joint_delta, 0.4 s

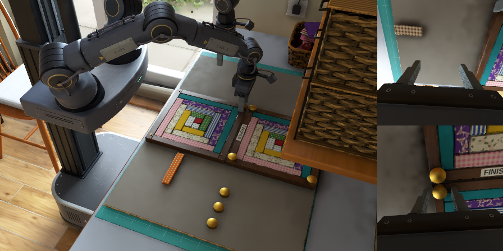R joints -32 77 -8 50 -10 64 35, 574 93 790, 0 0 -100, 0 -100 0, 44. L joints -13 30 -20 106 -15 45 6, 447 242 867, 0 0 -100, 0 -100 0, 79. Torso joints 470. Camera 785 -948 1716, -27 66 -70, 93 37 -1

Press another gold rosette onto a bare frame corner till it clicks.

R497470500513500518495500
